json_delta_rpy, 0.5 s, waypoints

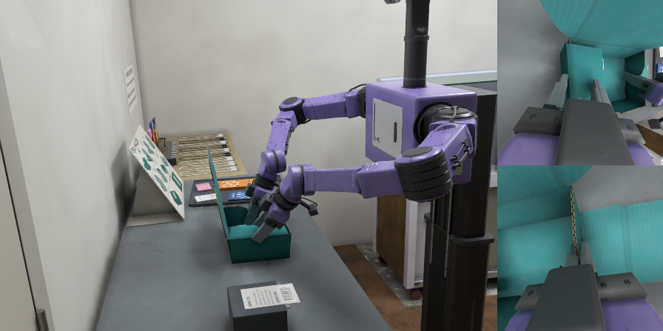R 526 -127 22, 42 0 -91, -4 -100 -2, 7. L 527 98 87, 47 -43 -77, -27 -90 33, 46. Base. Camera 703 1281 624, -13 -95 -28, -99 15 -6

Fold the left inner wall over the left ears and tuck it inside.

{"right": {"position": {"x": 1.1, "y": -0.6, "z": -8.5}, "rotation": {"roll": -0.4, "pitch": 0.1, "yaw": -0.2}, "grip": 0.00}, "left": {"position": {"x": -1.5, "y": -1.7, "z": -22.1}, "rotation": {"roll": 15.4, "pitch": -1.8, "yaw": 10.0}, "grip": 0.41}, "base": {"forward": 0.1, "left": 0.0, "turn_left": 0.0}}
